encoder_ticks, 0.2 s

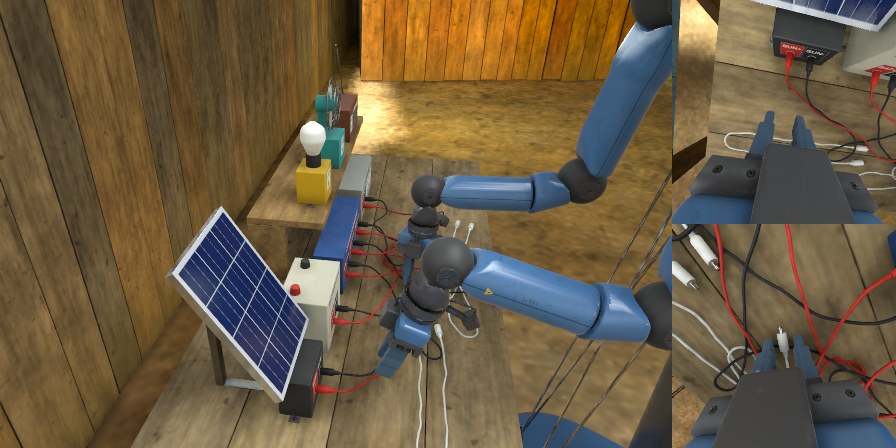R joints -6 5 86 8 -86 -63, 474 -140 23, 5 15 -99, 93 -36 0, 28. L joints 1 0 107 0 -87 -1, 511 224 124, 35 0 -94, 1 -100 0, 28. Torso joints 752. Base. Camera 482 859 769, 15 -84 -51, -99 -17 -1
1976,2100,3027,2140,1064,1333,28,2062,2051,3267,2052,1059,2040,28,752,0,0,2048

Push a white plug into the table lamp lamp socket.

1975,2100,3018,2141,1074,1332,28,2062,2051,3267,2053,1059,2039,28,752,0,0,2048
